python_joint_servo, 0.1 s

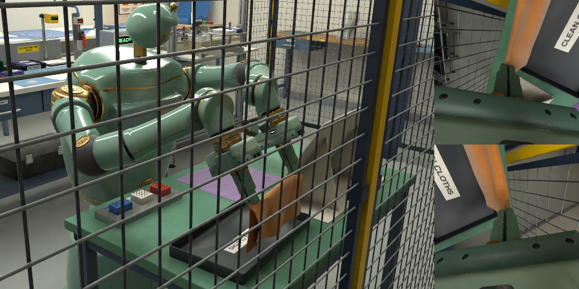R joints 96 33 -54 78 94 -111 -26, 721 -244 166, 50 5 -86, 86 9 50, 3. L joints 122 -6 -100 52 110 -93 3, 704 -32 165, 49 5 -87, -86 -8 -50, 2. Torso joints 178. Base. Camera 1254 -1070 615, -57 75 -32, 79 61 3
right.servo_j([1.676, 0.576, -0.942, 1.361, 1.635, -1.935, -0.445])
right.gripper.move(0.003)
left.servo_j([2.128, -0.098, -1.737, 0.912, 1.913, -1.621, 0.044])
left.gripper.move(0.002)
torso.move(0.178)
base.move(0.000, 0.000, 0.000)

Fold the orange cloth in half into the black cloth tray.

right.servo_j([1.676, 0.576, -0.942, 1.362, 1.634, -1.936, -0.445])
right.gripper.move(0.005)
left.servo_j([2.128, -0.098, -1.738, 0.912, 1.913, -1.622, 0.045])
left.gripper.move(0.003)
